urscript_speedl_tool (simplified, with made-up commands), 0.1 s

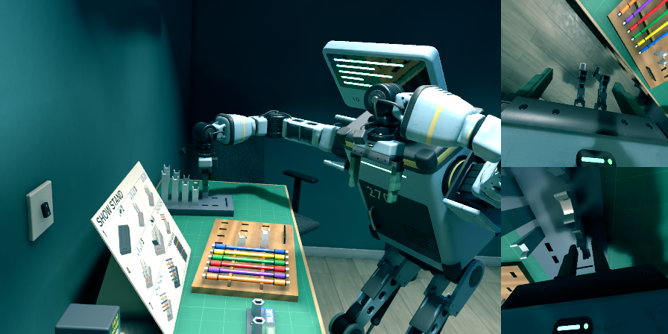R -134 535 1603, 5 100 1, -10 -1 100, 26. L 302 311 993, 0 100 0, -53 0 85, 110. Base. Camera 601, 2 27 96, 100 -6 0

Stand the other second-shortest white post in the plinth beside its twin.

right: speedl(in_tool([-0.006, -0.006, -0.115, 0.00, 0.00, 0.00]), a=5)
right: rq_move(194)
left: speedl(in_tool([0.000, 0.000, 0.000, 0.00, 0.00, 0.00]), a=5)
left: rq_move(0)
set_base([0.000, 0.000, 0.00])
